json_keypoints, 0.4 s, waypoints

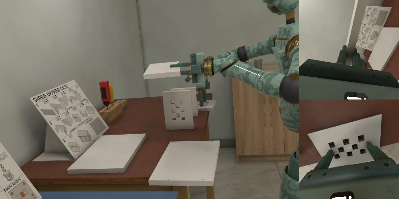R 533 -314 829, 1 0 -100, -7 -100 0, 100. L 580 313 1114, 100 -9 1, 1 1 -100, 17. Base. Camera 356 1683 1297, 23 -95 -21, -97 -21 -11
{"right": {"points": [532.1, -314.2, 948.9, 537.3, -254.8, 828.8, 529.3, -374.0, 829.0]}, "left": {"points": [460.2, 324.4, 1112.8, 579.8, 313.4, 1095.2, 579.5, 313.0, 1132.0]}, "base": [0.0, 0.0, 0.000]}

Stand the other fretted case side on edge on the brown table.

{"right": {"points": [511.9, -322.9, 937.4, 512.0, -264.1, 816.8, 511.7, -384.0, 818.0]}, "left": {"points": [461.2, 322.9, 1113.1, 580.8, 311.8, 1105.1, 580.5, 311.6, 1125.1]}}
